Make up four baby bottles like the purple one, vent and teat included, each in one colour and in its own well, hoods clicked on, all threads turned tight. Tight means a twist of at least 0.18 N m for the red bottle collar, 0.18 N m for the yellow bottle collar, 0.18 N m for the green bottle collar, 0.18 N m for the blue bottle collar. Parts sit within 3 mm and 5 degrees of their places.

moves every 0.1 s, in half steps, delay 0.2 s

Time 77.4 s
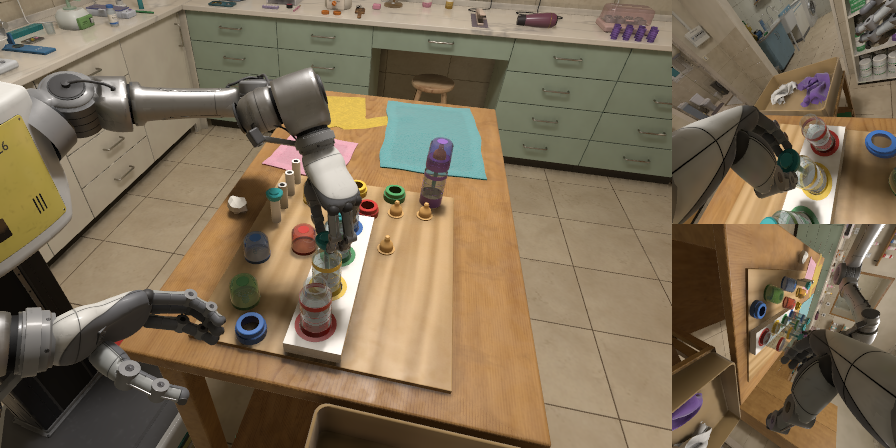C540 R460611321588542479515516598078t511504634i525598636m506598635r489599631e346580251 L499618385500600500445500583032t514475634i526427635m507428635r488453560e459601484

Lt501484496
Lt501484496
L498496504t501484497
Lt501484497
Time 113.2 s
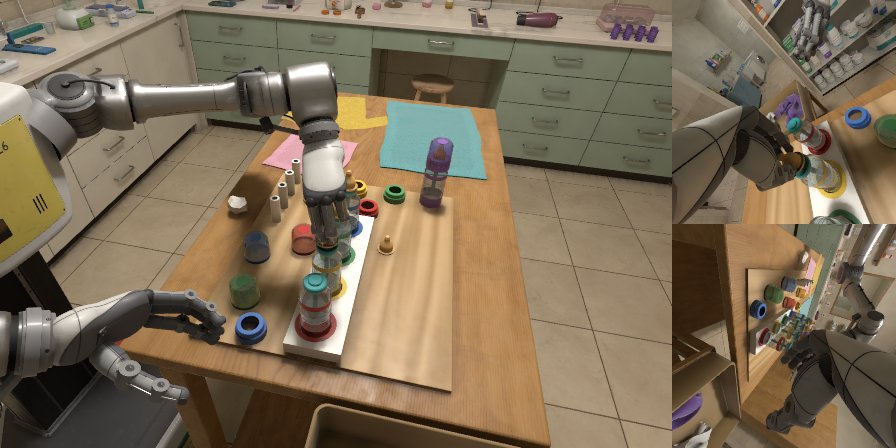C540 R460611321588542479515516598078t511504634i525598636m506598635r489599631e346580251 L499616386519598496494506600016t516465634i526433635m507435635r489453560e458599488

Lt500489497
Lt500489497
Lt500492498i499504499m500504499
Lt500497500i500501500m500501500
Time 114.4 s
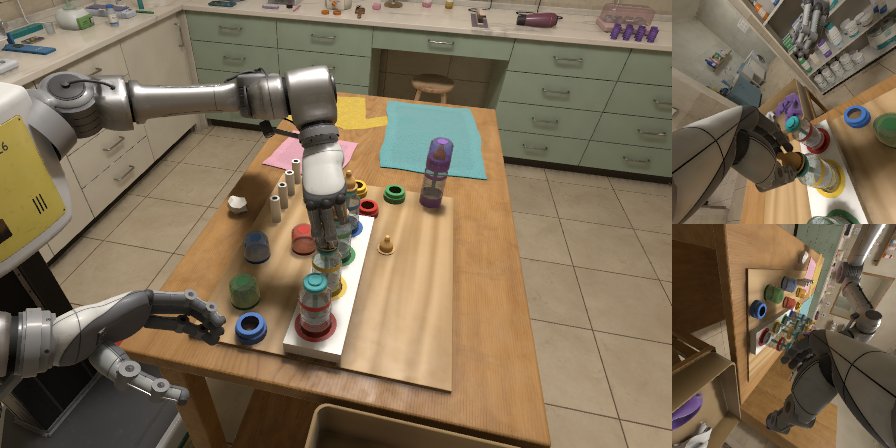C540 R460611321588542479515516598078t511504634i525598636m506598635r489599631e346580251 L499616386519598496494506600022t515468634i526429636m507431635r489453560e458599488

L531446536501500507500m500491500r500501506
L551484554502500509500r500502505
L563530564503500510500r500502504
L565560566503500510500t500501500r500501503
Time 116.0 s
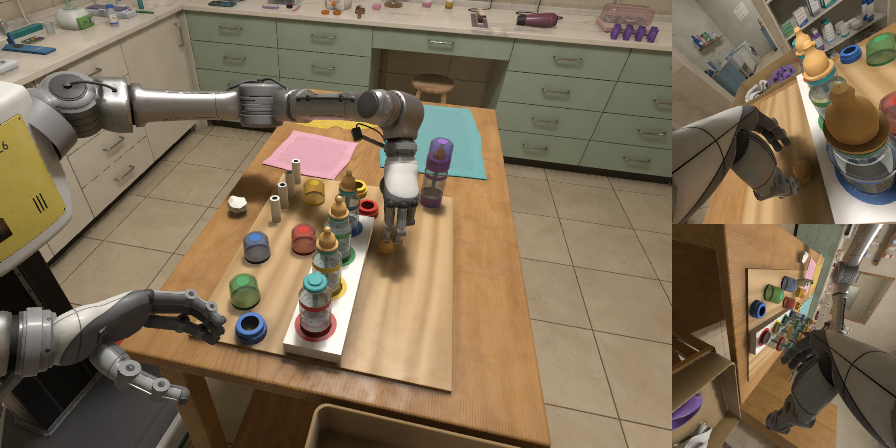C540 R460611321588542479515516598078t511504634i525598636m506598635r489599631e346580251 L532640419500600500494500600049t513482634i526417636m507417635r489456571e458604486

L497516500t500498500i499502500m500502500
L497534500t501495500i499506500m500505500
L497542500
L497538500t501495500i500506500m500505500
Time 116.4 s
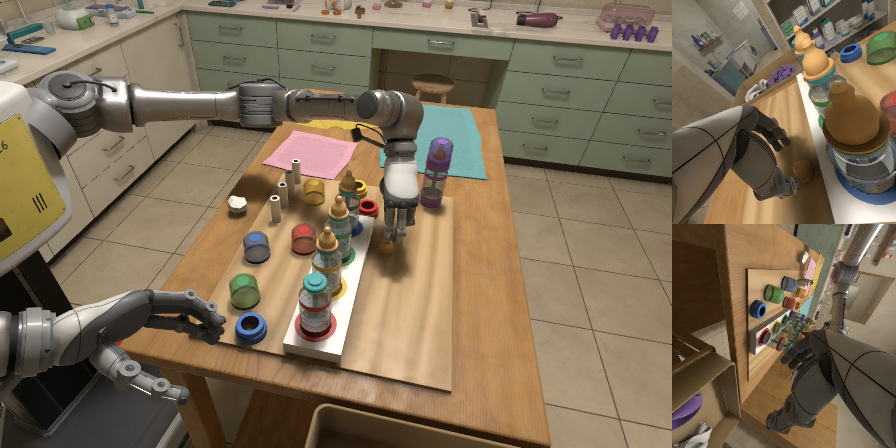C540 R460611321588542479515516598078t511504634i525598636m506598635r489599631e346580251 L532643419500600500494500600047t513481634i526418636m507418635r489456571e458606486

L497530500t501496500i500506500m500505500
L497518500t501496500i500506500m500505500
L497508500t501496500i500506500m500505500
Lt501496500i500506500m500505500
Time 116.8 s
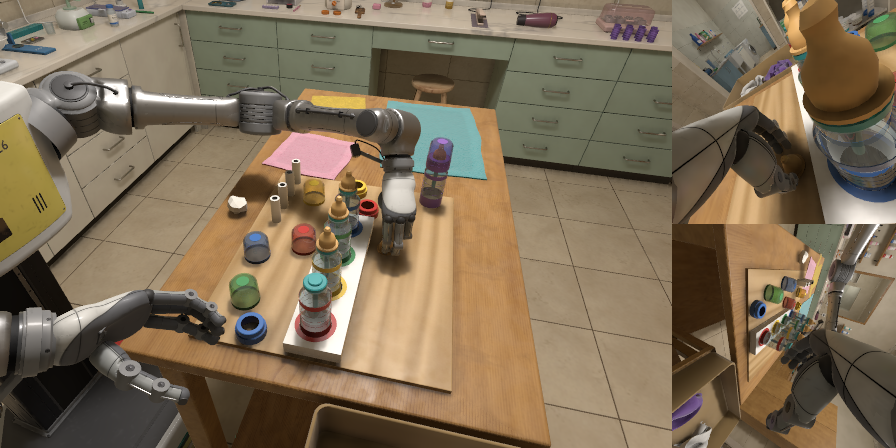C540 R461611321588542479515516598078t511504634i525598636m506598635r489599631e346580251 L532651419500600500494500600034t514475634i525426636m507424635r489456571e457610485

Lt501496500i500506500m500505500
Lt501496500i500506500m500505500
Lt500501500i500501499m500505500
Li500500499m500505500
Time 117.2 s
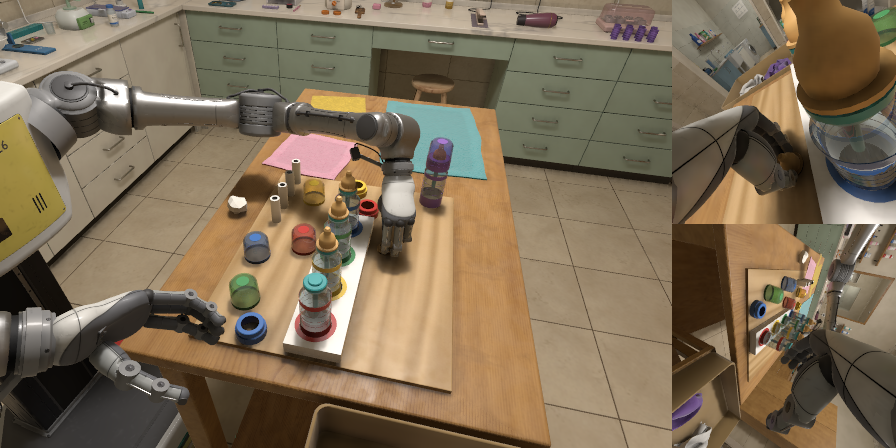C540 R460611321588542479515516598078t511504634i525598636m506598635r489599631e346580251 L532651419500600500494500600025t515472634i525432636m507430635r489456571e457610485

Lm500505500
L497494500t501495499i500503499m500500499
L495474497t501489498i499505499m500501499r500500498
L490450488t501489498r500500497
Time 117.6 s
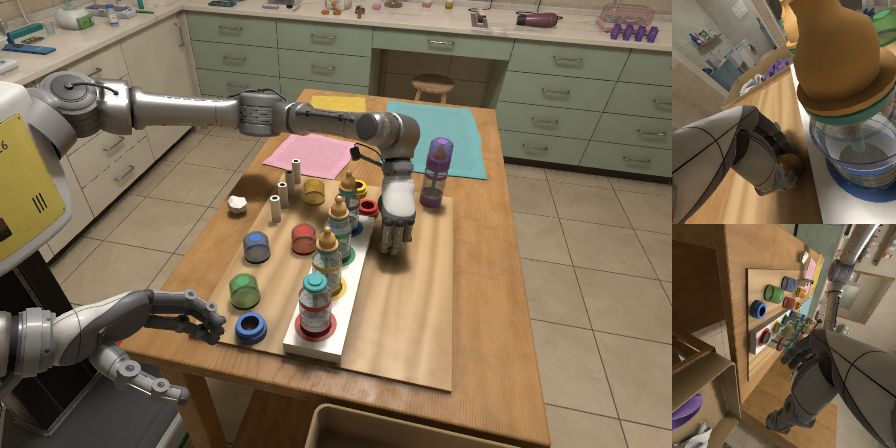C540 R460611321588542479515516598078t511504634i525598636m506598635r489599631e346580251 L532651419500600500494500600024t515474634i526432635m507435636r489456571e457610485

L477430470t501491498m499503498r500500497
L463422450t501491498i499506499m499504498r500500497e509464492
L458422441t500491498m500505498r500500497e510466487
L458424439t500490498i499507498r500500497e512472477
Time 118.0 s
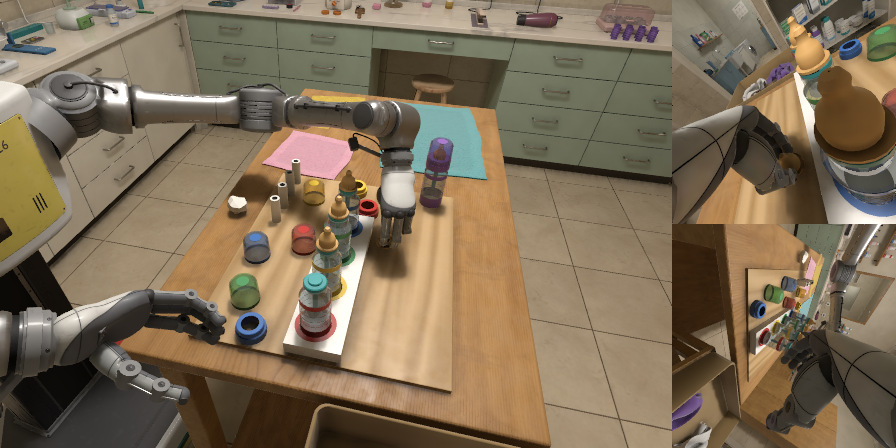C540 R461611321588542479515516598078t511504634i525598636m506598635r489599631e346580251 L529641414500600500494500600021t515470634i525433635m507434635r489456569e458604486

L457424437t500489498r500500497e512468474
L455424438t500490498r500499497e511468472
L456424440t500492498i500504498m499502499r500499497
L455426438t500492498r500499497
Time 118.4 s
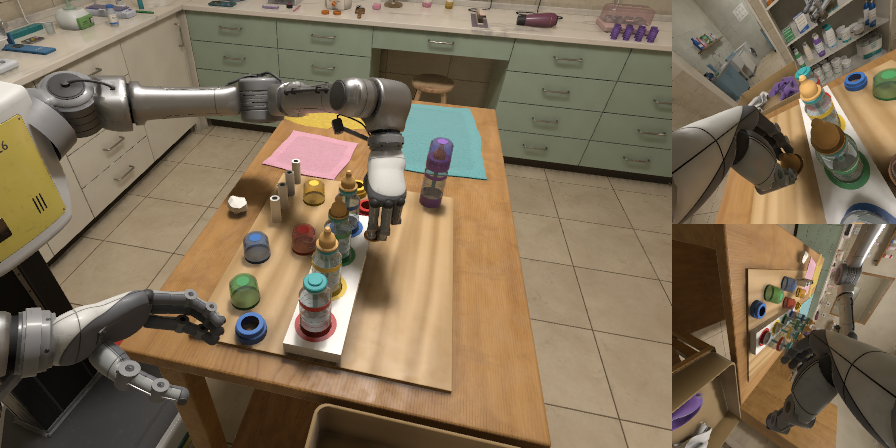C540 R461611321588542479515516598078t511504634i525598636m506598635r489599631e346580251 L520624401500600500494500600019t515470634i525435635m507435635r489456565e460597482

L455426438t500492498
L455430438t500493498i499505499r500499498
L451456431t500492498i499506499m500503499
L446490422t499493498r500498499
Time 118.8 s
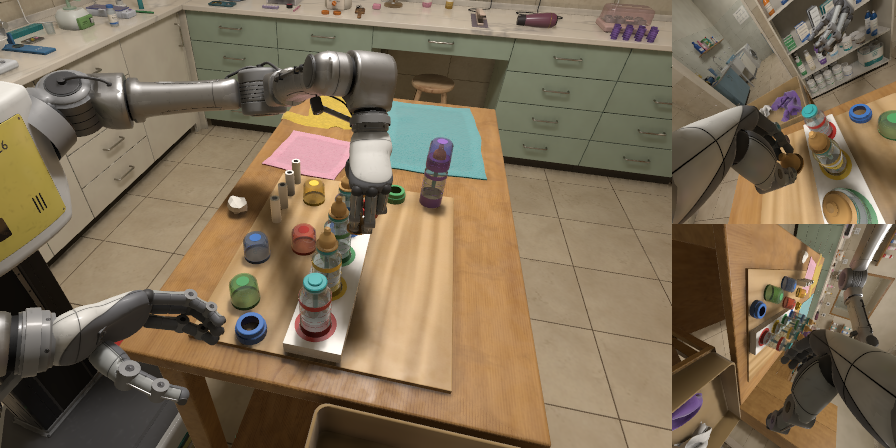C540 R460611321588542479515516598078t511504634i525598636m506598635r489599631e346580251 L511609387500600500494500600019t515469634i526434635m506435634r489455561e462590475

L445518421500500500500t499492498
L447534427t499492498e506516461
L459536446t499492498
L473532465t499491498
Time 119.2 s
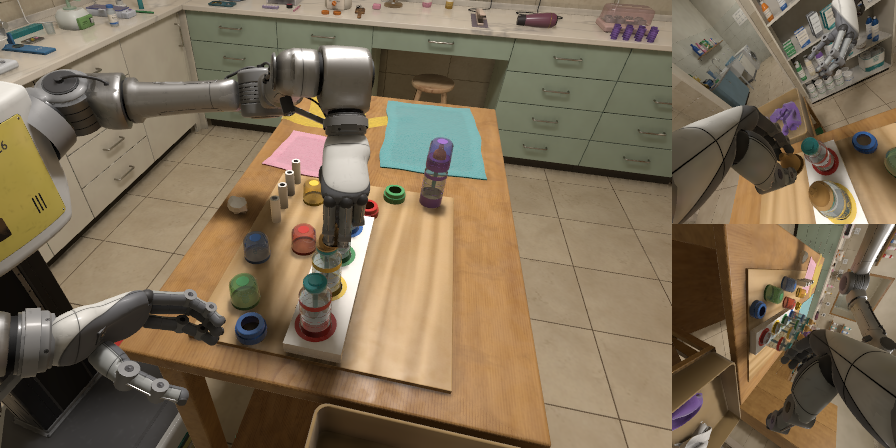C540 R460611321588542479515516598078t511504634i525598636m506598635r489599631e346580251 L500608371500600500494500600018t515469634i526435635m506435634r489453560e463591466

L485520486t499492498m500502500
Lt499492498
Lt499492498
Lt499492498
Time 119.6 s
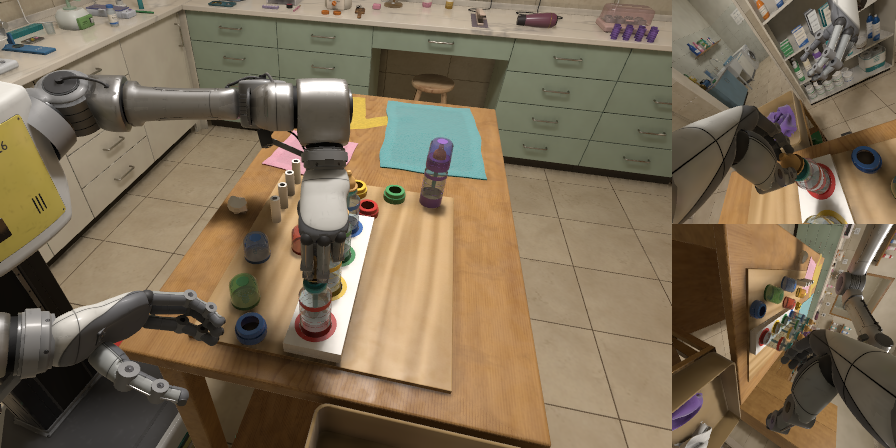C540 R460611321588542479515516598078t511504634i525598636m506598635r489599631e346580251 L495614364500600500494500600018t515469634i526435635m506435635r489453560e463594465

L498498501498500501500t499492498
L500500503497500505500t498492498
L501502504494500508500t498492498
L501506504t498492498
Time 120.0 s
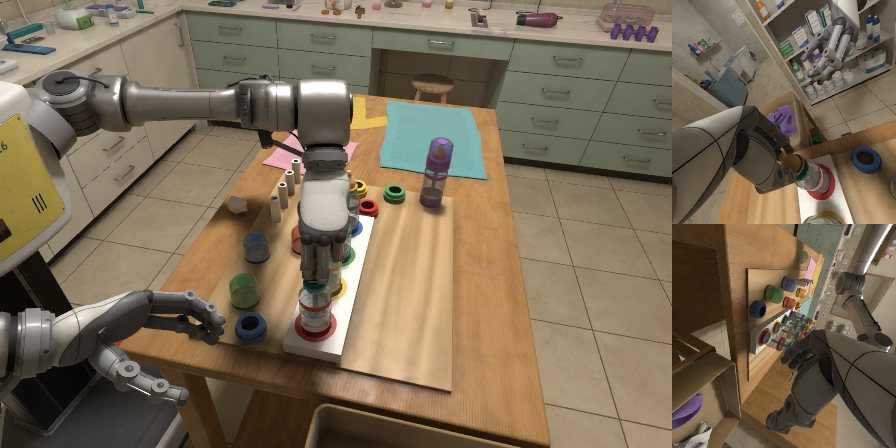C540 R460611321588542479515516598078t511504634i525598636m506598635r489599631e346580251 L495614364497600499494501600018t515469634i526435635m506435635r489453560e463595465

L500508503t498492498i499506498
L498512501t498492498
L498514501t498492498
L498510501t498492498
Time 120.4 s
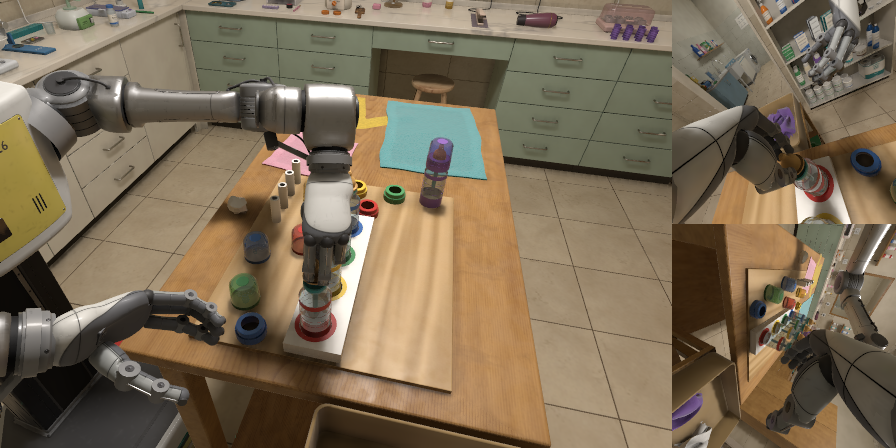C540 R460611321588542479515516598078t511504634i525598636m506598635r489599631e346580251 L495616364496600497494503600018t515469634i526435635m506435635r489453560e463596465

Lt498492498
Lt498491498
Lt498490498i498507498m500503499
Lt498488497
Re503478503 Lt498488497
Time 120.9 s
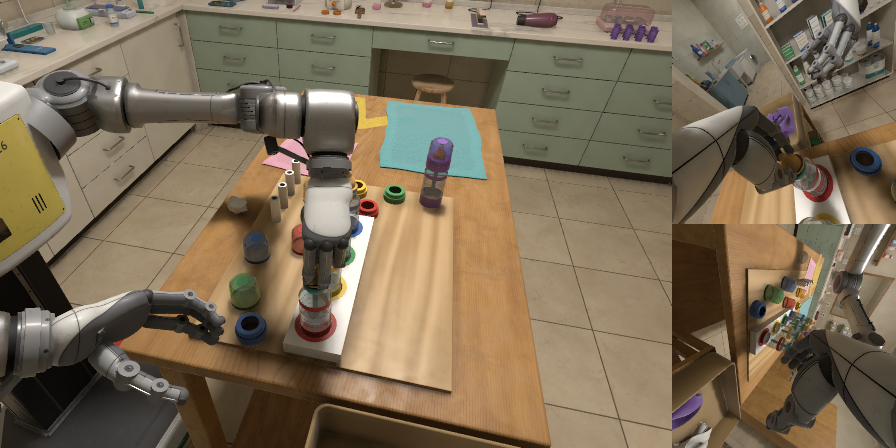C540 R460611321588542479515516598078t511504634i525598636m506598635r489599631e346580251 L495617364496600497494503600018t515469634i526435635m506436635r489453560e463597465

Re504458507 Lt498490497m501502499
Re502450509 Lt497492498i499507498m501501500
Re506458510 Lt497491498
Re506460510 Lt498491498
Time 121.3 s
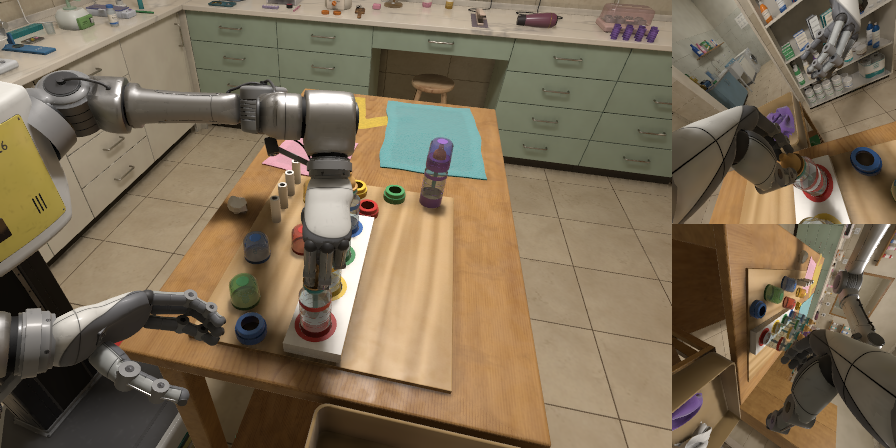C540 R460611321588542479515516598078t511504634i525598636m506598635r489599631e346573252 L495617364496600497494503600020t515471634i525434636m507435635r489453560e463597465

Re508460512 Lt498490498
Re508462512 Lt498490498
Lt498490498
Lt498490497
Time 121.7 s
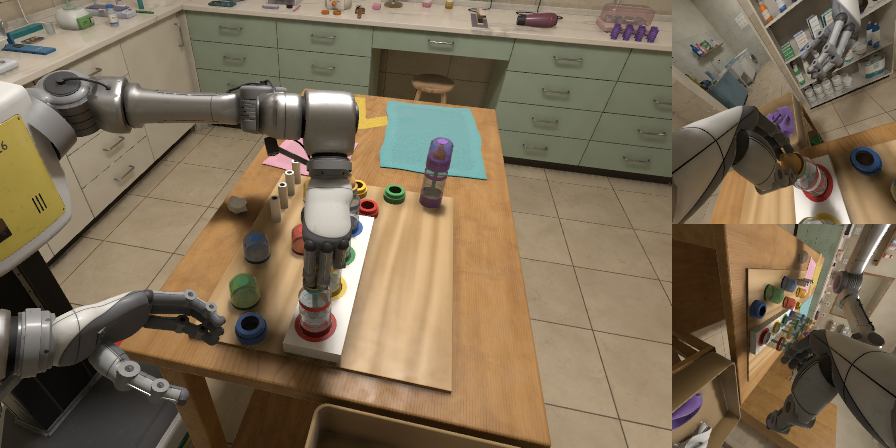C540 R460611321588542479515516598078t511504634i525598636m506598635r489599631e346565254 L495617364496600497494503600020t515471634i526434636m507435635r489453560e463597465

Lt498490497
Lt498490497
Lt498490498
R500500506 Lt498492498i499506498
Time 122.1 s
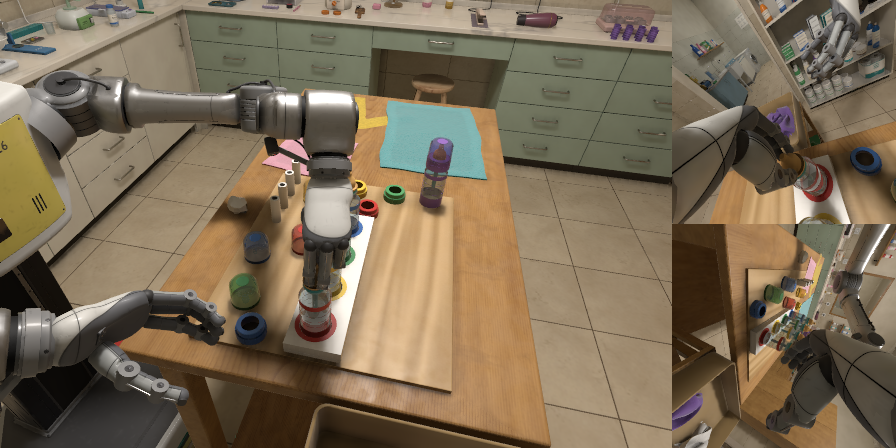C540 R460611321588542479515516598078t511504634i525598636m506598635r489599631e346564254 L495617364496600497494503600020t515471634i526434636m507435635r489453560e463597465

R507508520502498499500 L497498503500502500500t499497500i500502500m500501500
R517520541503496497500 Lt500501500i500499500m500499500
R528532560505496496500e571550505 L500498503
R535540575506494495500e584562512 L500498503i500499500m500499500
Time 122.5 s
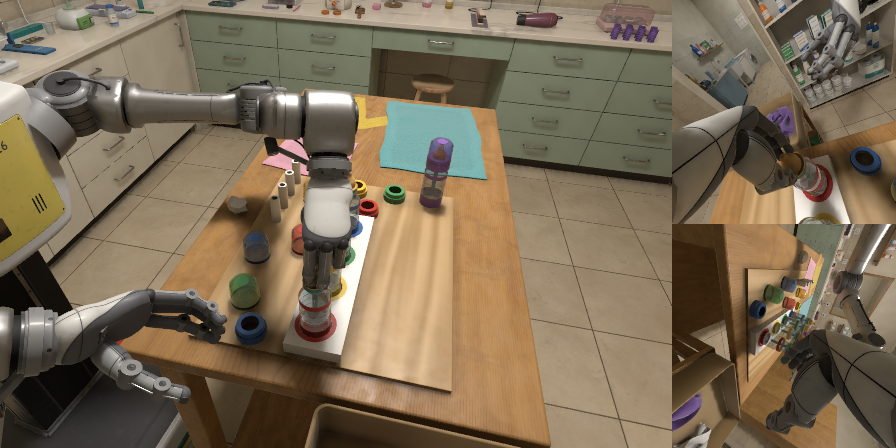C540 R462613323589542481514515598078t511504634i525598636m506598635r489599631e351567255 L495617364496600497494503600021t515472634i526434636m507435636r489453560e463597465

R538542581508494493500 L500496503498498501500t500501500i500499500m500498500
R539544582509494492500 Lt500502500i500497500m500497500
R539542582509494492500 L497480503500500500500t499506500i499492500m500492500r500501503
R536544582508494493500 L497462503t499508500i499489500m500488500r500501505
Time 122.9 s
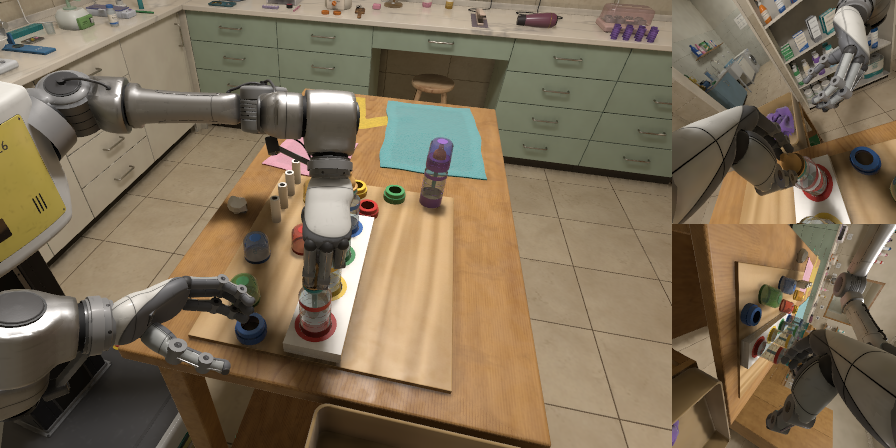C540 R470622339591540486511510599078t511504634i525598636m506598635r489599631e369582258 L495617364496600497494503600024t515473634i526432636m507433635r489453560e463597465

R535544581508494493500 L502444514500496500500t498509500i500488500m500487500r500501506
R535542578508494493500 L507438533500490500500t498510500i500488500m500487500r500501506
R530534566506494495500 L518454564502482499500t498510500i500489500m500488500r500501505
R522524550505496496500 L524480590502476499500t498511500i500489500m500489500r500502504
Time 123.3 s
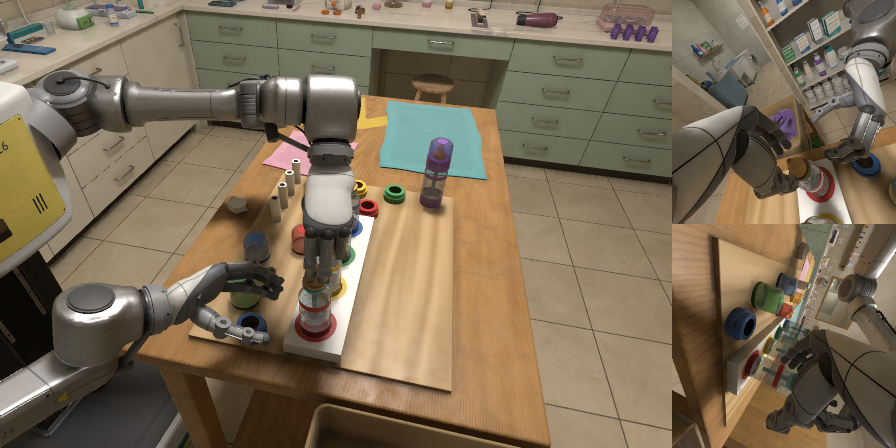C540 R478631356593537492507503600078t511504634i525598636m506598635r489599631e384600266 L496609366496600497492503600046t513482634i526420636m507420636r489454566e463592467

R511512528 L529496601502472499500t498511499i500489499m500489499r500502503
R502504511500498497500 L529498601502470499500t499507499e481494577
L529498599503470500500t500503500m500496500e476490576
L528498597503472500500t500499500e475492569
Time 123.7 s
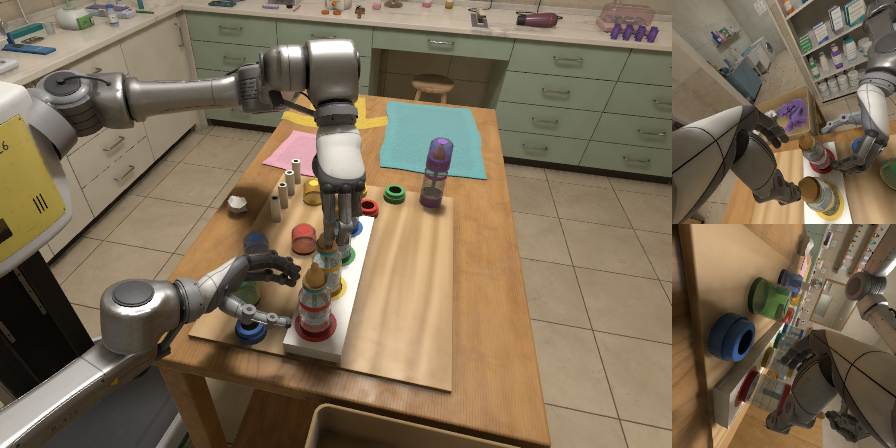C540 R483636366594535495505500600078t511504634i525598636m506598635r489599631e388607271 L503605388497600497471502596075t511496634i526405635m507405635r489457571e459590483

L529500599503472500500e476498561
L532498599502472499500
L529500599502472499500
L528502597503472500500
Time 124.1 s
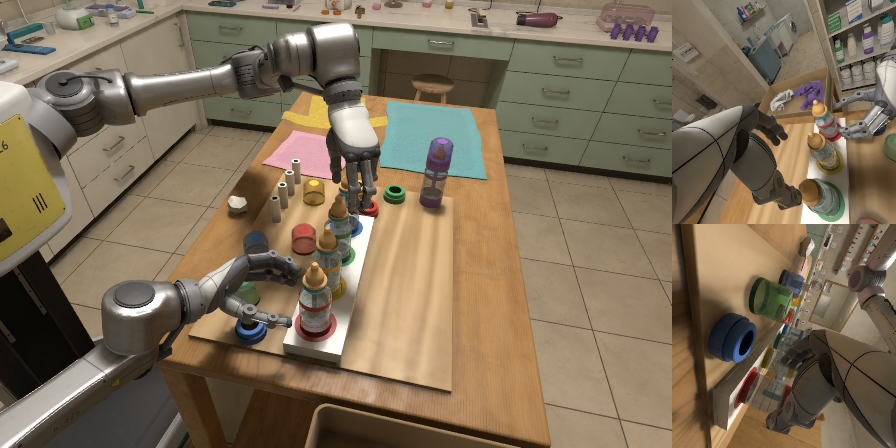C540 R483636365594534496505500600078t511504634i525598636m506598635r489599631e388607271 L510605409498600498451501587075t511495634i526404635m507404635r489457571e453589499

L527510593504472499500
L525526584503474497500
L520552570502478499500
L517574559502484499500
